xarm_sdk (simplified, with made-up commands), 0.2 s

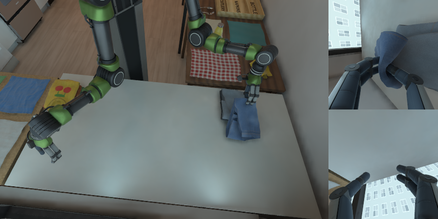R 121 -698 83, 17 -37 -91, 95 31 5, 59, tips 0 -39 146, 12 38 147, -12 37 146. L 671 135 142, 42 -62 -66, -38 54 -75, 5, tips 0 11 143, 12 -12 146, -12 -11 145. Base. Camera 609 -499 838, -29 38 -88, 76 65 3
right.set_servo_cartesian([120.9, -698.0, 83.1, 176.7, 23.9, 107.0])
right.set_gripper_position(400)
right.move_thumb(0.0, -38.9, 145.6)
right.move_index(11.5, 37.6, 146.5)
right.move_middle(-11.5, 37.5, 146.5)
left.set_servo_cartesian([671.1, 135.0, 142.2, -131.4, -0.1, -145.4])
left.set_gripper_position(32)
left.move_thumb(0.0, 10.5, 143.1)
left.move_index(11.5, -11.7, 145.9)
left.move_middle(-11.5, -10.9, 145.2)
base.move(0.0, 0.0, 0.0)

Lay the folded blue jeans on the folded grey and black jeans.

right.set_servo_cartesian([120.9, -698.2, 83.0, 176.8, 23.9, 107.1])
right.set_gripper_position(401)
right.move_thumb(0.0, -38.7, 145.6)
right.move_index(11.5, 37.7, 146.5)
right.move_middle(-11.5, 37.6, 146.4)
left.set_servo_cartesian([655.7, 151.6, 131.7, -130.5, 0.0, -144.4])
left.set_gripper_position(0)
left.move_thumb(0.0, 0.1, 138.9)
left.move_index(11.5, -2.3, 142.1)
left.move_middle(-11.5, -2.1, 141.4)
base.move(-0.2, -0.1, 0.0)
